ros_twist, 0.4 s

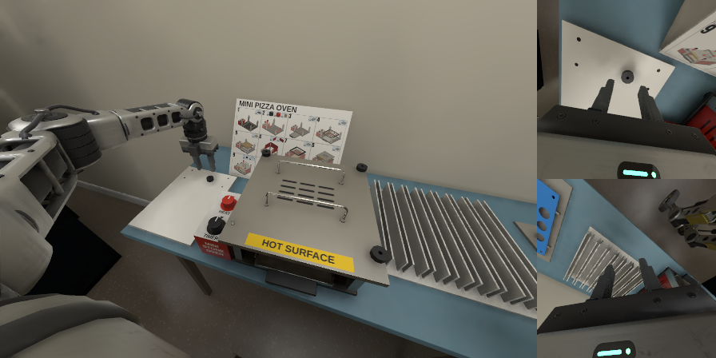R 311 -374 1132, 9 0 -100, -80 60 -7, 43. L 529 427 933, 0 0 -100, 17 -99 0, 43. Base. Head 20 42. Camera 118 29 1345, 70 26 -67, 35 -94 0

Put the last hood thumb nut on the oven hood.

right_twist: {linear: {x: 0.000, y: 0.000, z: 0.000}, angular: {x: 0.00, y: 0.00, z: 0.00}}
right_gripper: {position: 0.043}
left_twist: {linear: {x: 0.002, y: -0.002, z: -0.021}, angular: {x: 0.00, y: 0.00, z: 0.00}}
left_gripper: {position: 0.043}
cmd_vel: {linear: {x: 0.000, y: 0.000}, angular: {z: 0.000}}
head: {pan: 0.00, tilt: 0.00}
